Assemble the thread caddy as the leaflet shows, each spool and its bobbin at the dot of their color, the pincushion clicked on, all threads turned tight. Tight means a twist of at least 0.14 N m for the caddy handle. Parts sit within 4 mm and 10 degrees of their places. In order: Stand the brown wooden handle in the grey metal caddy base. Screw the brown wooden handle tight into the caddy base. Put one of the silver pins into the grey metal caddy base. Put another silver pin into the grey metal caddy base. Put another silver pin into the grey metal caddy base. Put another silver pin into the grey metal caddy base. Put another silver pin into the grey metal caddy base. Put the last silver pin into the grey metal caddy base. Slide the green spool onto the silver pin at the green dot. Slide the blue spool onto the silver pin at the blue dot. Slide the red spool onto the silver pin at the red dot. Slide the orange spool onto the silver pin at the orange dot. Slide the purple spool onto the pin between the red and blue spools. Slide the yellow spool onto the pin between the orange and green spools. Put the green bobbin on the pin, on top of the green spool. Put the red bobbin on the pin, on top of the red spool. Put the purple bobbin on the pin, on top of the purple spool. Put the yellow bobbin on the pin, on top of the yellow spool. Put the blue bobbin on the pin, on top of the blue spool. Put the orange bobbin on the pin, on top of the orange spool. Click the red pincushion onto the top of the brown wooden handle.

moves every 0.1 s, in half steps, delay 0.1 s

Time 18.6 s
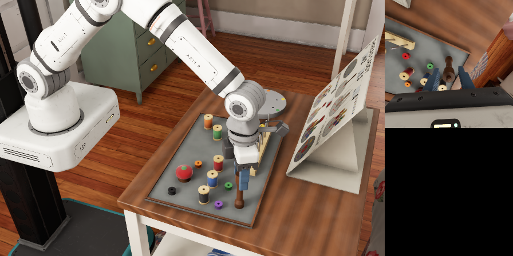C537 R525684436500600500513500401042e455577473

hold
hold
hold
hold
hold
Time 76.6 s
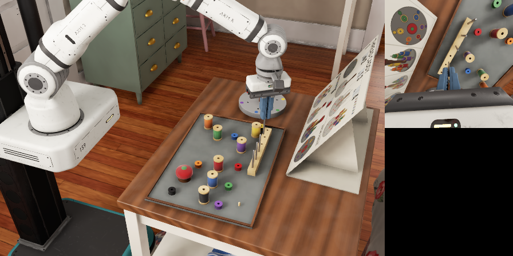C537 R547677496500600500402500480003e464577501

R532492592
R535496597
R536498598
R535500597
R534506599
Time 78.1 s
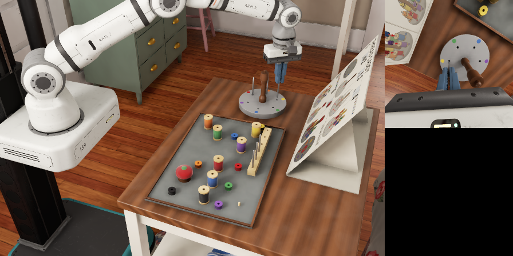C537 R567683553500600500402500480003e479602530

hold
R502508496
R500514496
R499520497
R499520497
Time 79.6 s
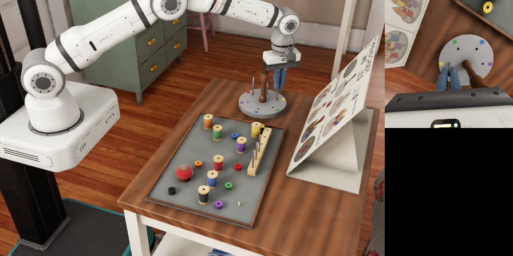C537 R566689553500600500402500480011e480604530

hold
hold
hold
hold
R502478496
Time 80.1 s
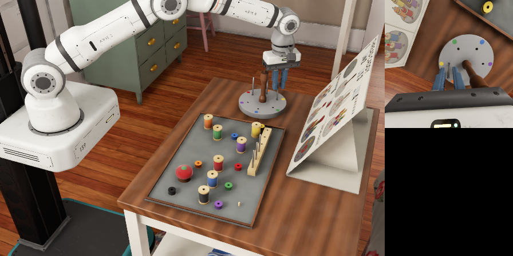C537 R566689553500600500402500480016e480604530

R502454494
R503444482
R505456463500500500503
R510468430
R512476405
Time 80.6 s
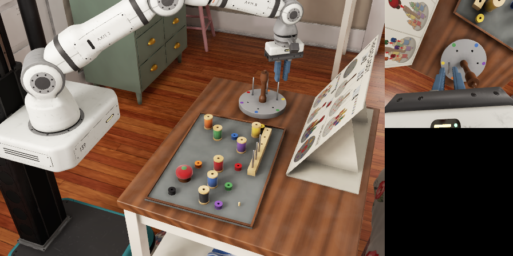C537 R567679548501600500402501480019e478600528

R509484388
R504488384
R493494384
R482500384
R469502389
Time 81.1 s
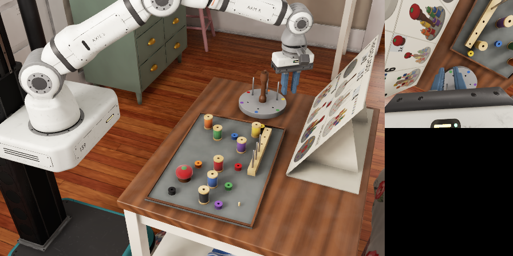C537 R567675520501600500402501480019e478595514

R456504394
R443506399
R434510404
R428514413
R429518422
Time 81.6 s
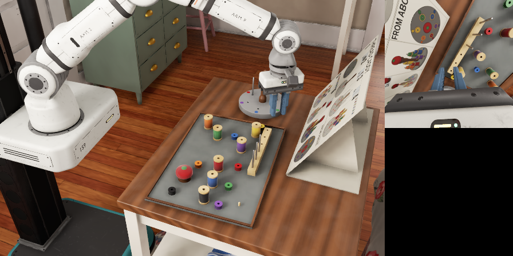C537 R554676494501600500402501480019e469583502

R441522440
R459524459501500503500
R481516479
hold
hold
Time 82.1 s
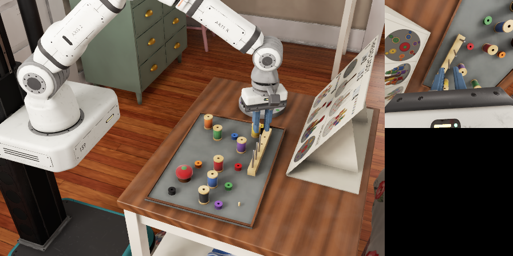C537 R543680483500600500402500480019e463577495

hold
hold
hold
R501514498
R501526498
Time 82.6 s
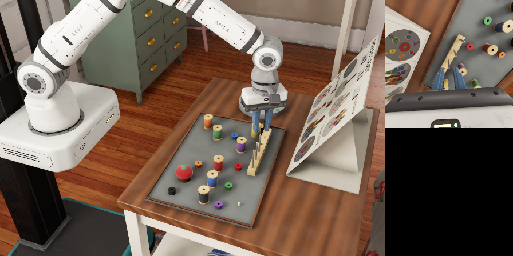C537 R543680483500600500402500480019e463577495

R502538496
R502540496
R501534498
R501524498
R501512498
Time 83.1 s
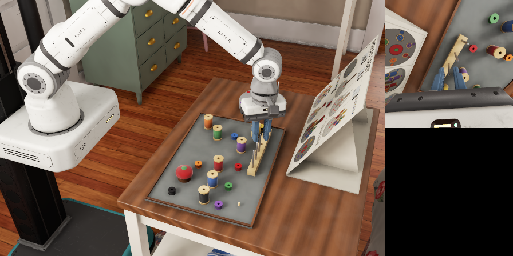C537 R543689483500600500402500480019e466580495

hold
hold
R501502498500500500481
hold
hold
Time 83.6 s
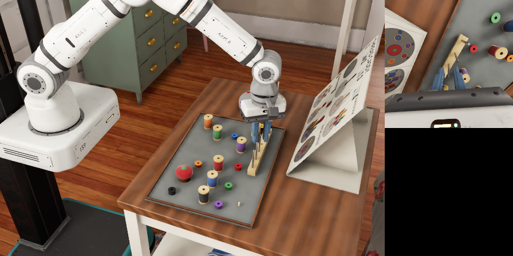C537 R543690483500600500402500480019e466581495

hold
hold
hold
hold
hold
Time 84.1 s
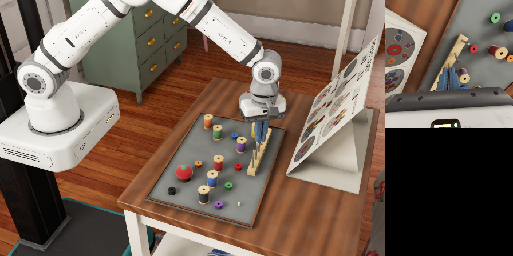C537 R543690483500600500402500480003e466581495

R502478496
R501454498
R501444503
R501452513
R501466538500500500500
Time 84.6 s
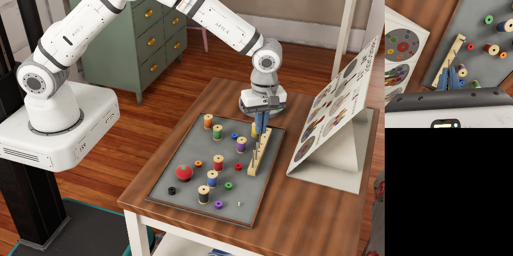C537 R543681484500600500402500480003e463577495

R500478565
R498488591
R498492601
R498496606
R498498606
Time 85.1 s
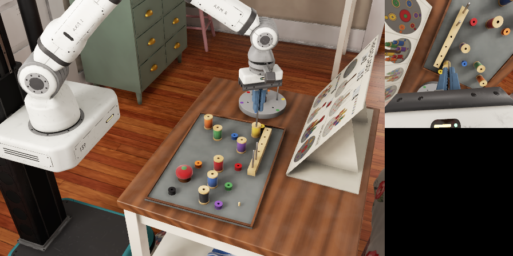C537 R542676504500600500402500480003e461574504

R498502606
R500504607
R500510607
R499514604
R499522600
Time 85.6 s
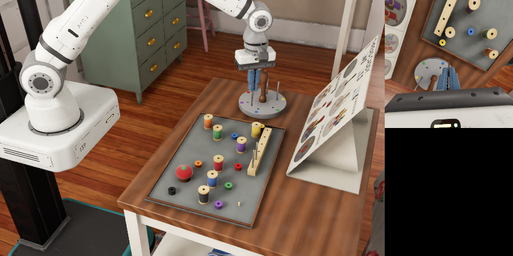C537 R542676532500600500402500480003e461574517

R498528591
R500534565
R501534538
R500524515
R500512504
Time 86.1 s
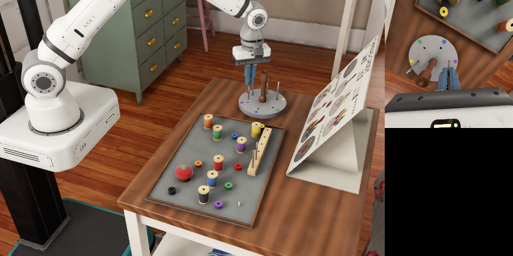C537 R542683550500600500402500480003e463579527

hold
hold
hold
R502506496
R502512496
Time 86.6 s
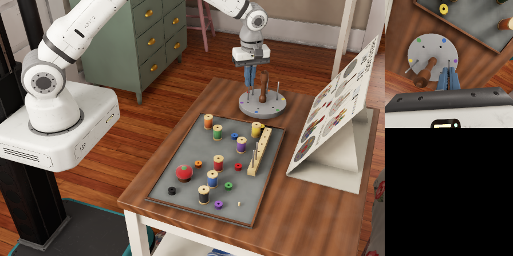C537 R542684550500600500402500480003e464580528

R502518496
R501520498
R501522498
R501522498
hold
